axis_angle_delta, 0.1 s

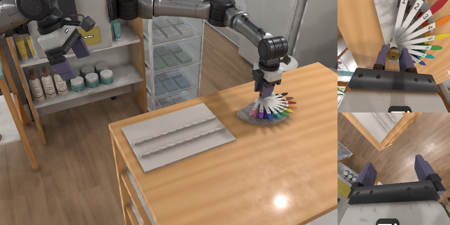R 526 -26 335, 13 31 -94, 88 -47 -3, 94. L 507 603 78, -1 0 -100, 100 9 -1, 32. Base. Camera 1290 -50 768, -72 27 -64, 35 94 0

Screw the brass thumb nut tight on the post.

right position: 0.0 0.0 0.0
left position: 0.0 0.0 -0.1; rotation: 0.00 0.00 1.00 29.3
base: 0.0 0.0 0.0
